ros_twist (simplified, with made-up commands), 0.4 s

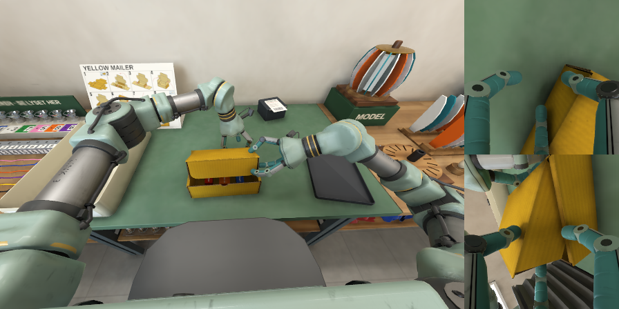R 419 -104 941, 18 80 -57, -68 -31 -66, 63, tips 0 -40 146, 34 20 146, -35 19 146. L 562 -59 878, 1 -27 -96, -54 -81 23, 62, tips 0 39 146, 34 -19 147, -33 -20 147. Base. Camera 105 -6 1329, 67 -4 -74, -6 -100 0

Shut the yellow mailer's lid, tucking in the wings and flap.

right_twist: {linear: {x: -0.034, y: -0.003, z: -0.038}, angular: {x: -0.21, y: 0.33, z: -0.06}}
right_gripper: {position: 0.046}
right_thumb: {thumb_x: 0.000, thumb_y: 0.018, thumb_z: -0.003}
right_index: {index_x: -0.023, index_y: -0.014, index_z: -0.006}
right_middle: {middle_x: 0.018, middle_y: -0.014, middle_z: -0.005}
left_twist: {linear: {x: 0.000, y: 0.000, z: 0.000}, angular: {x: 0.00, y: 0.00, z: 0.00}}
left_gripper: {position: 0.062}
left_thumb: {thumb_x: 0.000, thumb_y: 0.000, thumb_z: 0.000}
left_index: {index_x: 0.000, index_y: 0.000, index_z: 0.000}
left_middle: {middle_x: 0.000, middle_y: 0.000, middle_z: 0.000}
cmd_vel: {linear: {x: 0.000, y: 0.000}, angular: {z: 0.000}}
